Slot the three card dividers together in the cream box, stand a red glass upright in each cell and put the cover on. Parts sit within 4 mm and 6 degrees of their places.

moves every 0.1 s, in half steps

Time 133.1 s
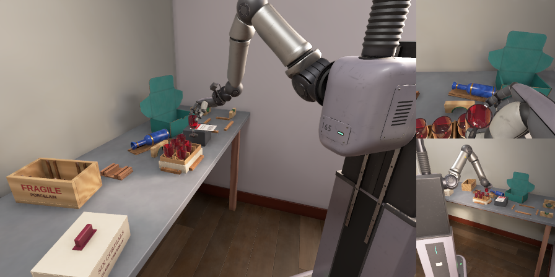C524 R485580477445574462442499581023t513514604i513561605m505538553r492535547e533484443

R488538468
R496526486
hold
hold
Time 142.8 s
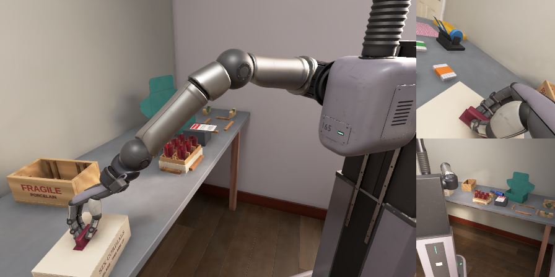C524 R432601344491591460400493507010t513527605i518549606m503548606r490547602e515522389

Rt500504499i500496499m500500499r500494500
Rt500509498i500493499m500500499
Rt501514496i499492498m500499499
Rt501515496m500498499r500498499
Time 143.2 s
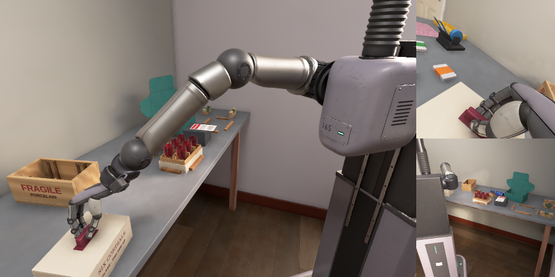C524 R432601345491591460400493507008t513527605i518547606m503547605r490544603e515521389

R502494499i499493497
R502484499t500513496
R503462501
R504434502i500492497
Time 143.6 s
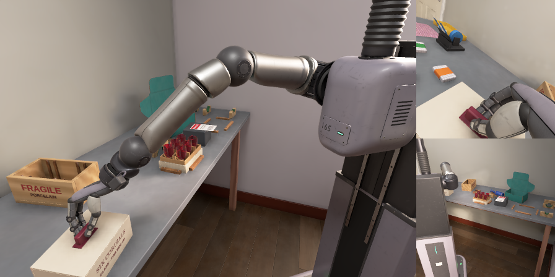C524 R432598345491591460400493507008t513528605i517548606m503547605r489545603e515520389

R508406514
R512384528500502500500
R521382552
R531394577500504500500
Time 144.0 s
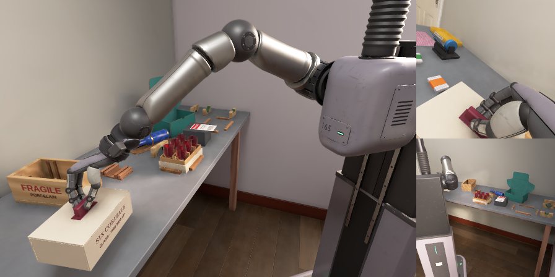C524 R433582350491591460401493508008t513528605i518548606m503547605r489545603e517507393

R540418601500506500500
R546444619500508500500
R548466630500508500500
R550484633500508500500
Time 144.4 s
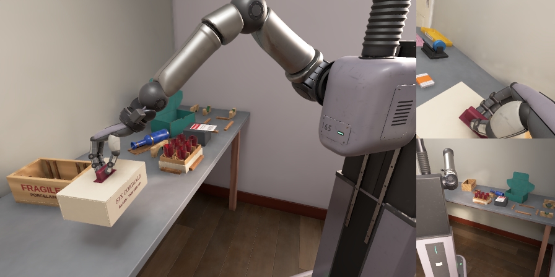C524 R440573368489591460401493512008t513528605i518548606m503547605r489545603e523491402

R552492637500508500500e529448569
R552498637500508500500e527456570
R552498637499508498500e527462574
R552498637499508498500e526468580
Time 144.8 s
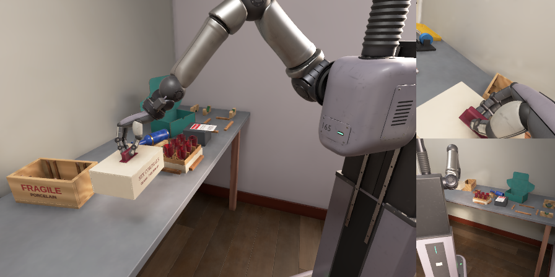C524 R447573390487591460402493516008t513528605i518548606m503547605r489545603e527484413

R551498635499508498500e527472586
R551498635500508500500e531478593
R551500635500508500500e535484600
R552500637500508500500e541490606
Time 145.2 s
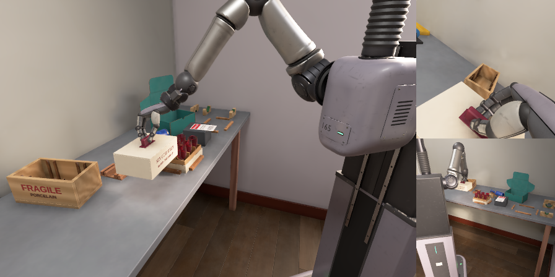C524 R454573411485591461402493520008t513528605i518548606m503547605r489545603e532480427

R552498637502508499500
R552498637500508500500
R551498635502508499500
R551500635500508500500
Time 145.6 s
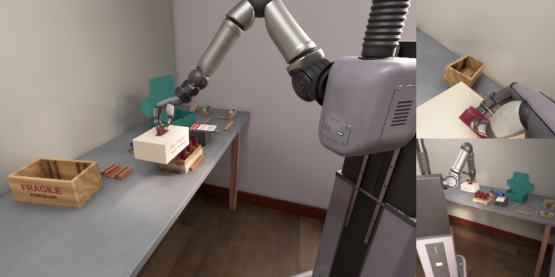C524 R462572433483591461403493525008t513528605i518548606m503547605r489545603e540479445

R549502631500508500500e574524612
R548502627500508500500e556514572
R545506617e529500527
R541510606502506499500e502492492
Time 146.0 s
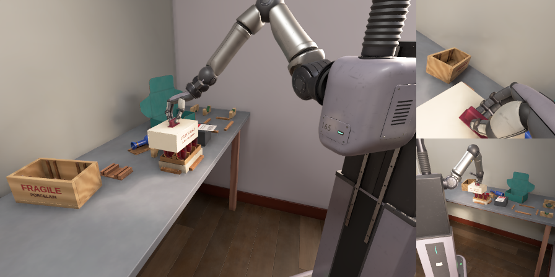C524 R469573453481590462405492529008t513528605i518548606m503547605r489545603e549482459

R536514586e483494480
R525520559e475500480
R514518536t499512496m500499500r500497499e477504488
R507512517
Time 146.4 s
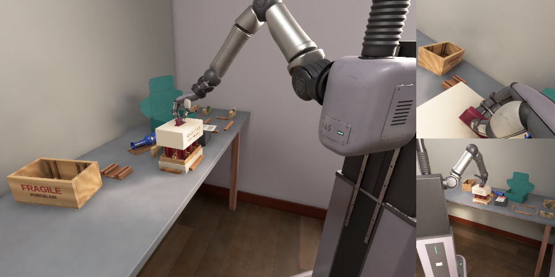C524 R473576463482591462405493530008t513528605i518548606m503547605r489545603e546481456

R503504505500502500500
hold
hold
hold
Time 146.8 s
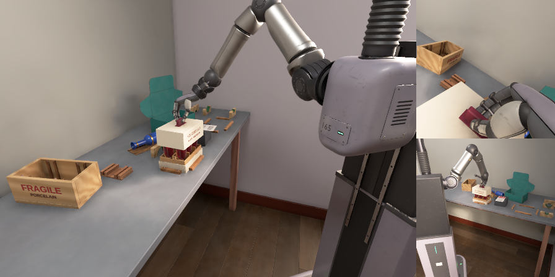C524 R473577464481591462405493531008t513527605i518548605m503547605r489545603e546481456

R499500498503496501500r501496498e492502493
R498504497504494500500e483502487
R498514497504492500500e469508483
R497526495504492500500e461514481
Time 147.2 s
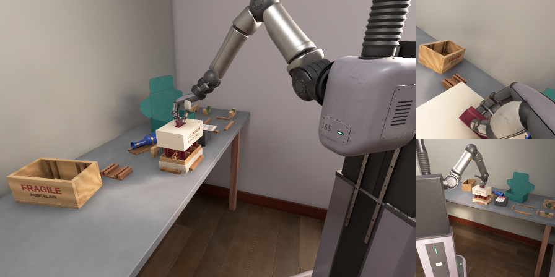C524 R473578464482591463404493528008t513527605i518548605m503547605r489544602e544482455

R500538496e453522483
R501546497e459528494
R501542497e470526504
R502534499
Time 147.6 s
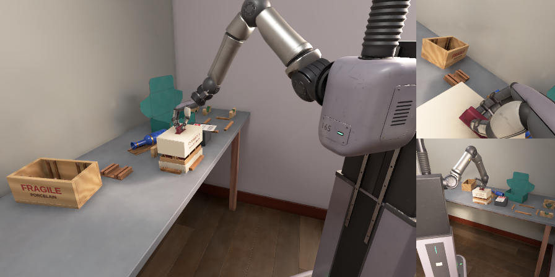C524 R472585463483592464404493526008t513527605i518548605m503547605r489544602e538485453

R502520499
hold
hold
hold
hold
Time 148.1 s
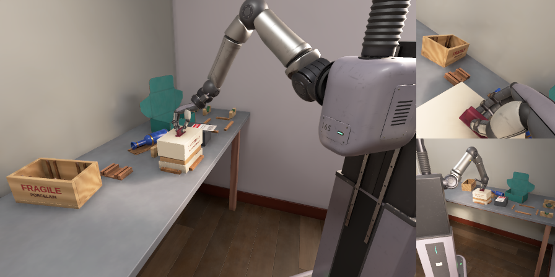C524 R472587463483592464404492526008t513527605i518548605m503547605r489544602e536487454

R502502499498500501500
R502506499496498500500
R502512499
R502516499
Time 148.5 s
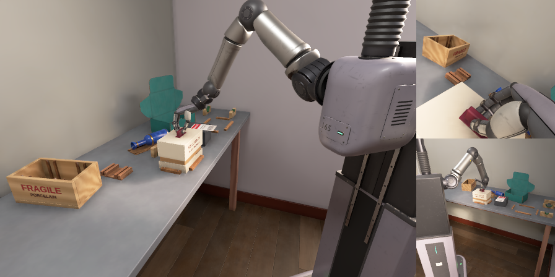C524 R472588463483591462404493525008t513527605i518548605m503547605r489544602e536488455

R501518497
R501518497
R501520497
R502522499
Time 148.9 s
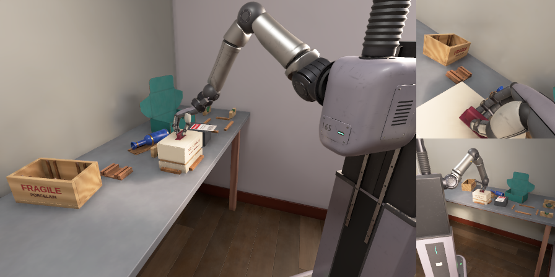C524 R472591463483591462403493525008t513527605i518547605m503547605r489544602e535490456

R502522499
R502522499
hold
hold
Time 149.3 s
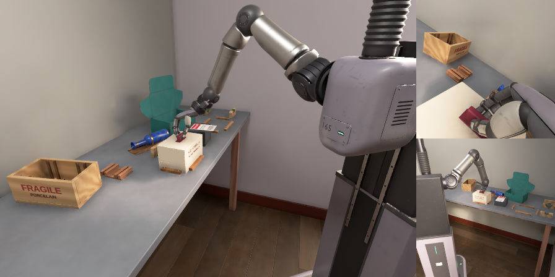C524 R472593463483591462403492525008t513527605i518547605m503547605r489544602e534492457

Rr500499499
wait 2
R502504499t499506499i500496499r500499500
R502500499t500499500i500499500m500499500r500499500
Rt500498500i500501500m500502500r500501500
Rt500497500i500503500m500503500r500503500
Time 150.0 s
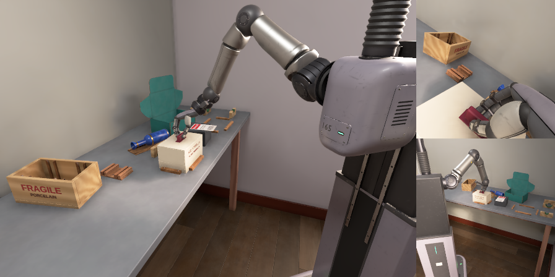C524 R472593463483591462403493525010t513526605i518548606m503547605r489544602e534492457

Rt500497500i500504500m500505500r500505500
Rt500493499i500509499m500509500r500511501
R501498497t500493499i500510499m500511500r499517501
Ri500508500r500514500
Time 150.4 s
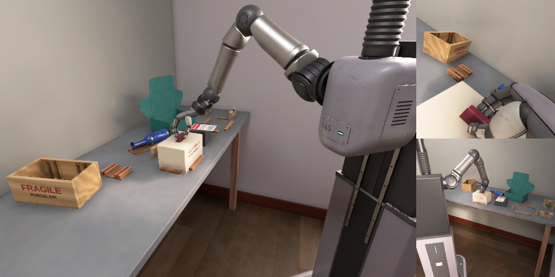C524 R473593463483591462403493525024t513520604i518556605m503556605r489554602e534492457

Rt499498500r500507500
hold
R502492499
R502482499
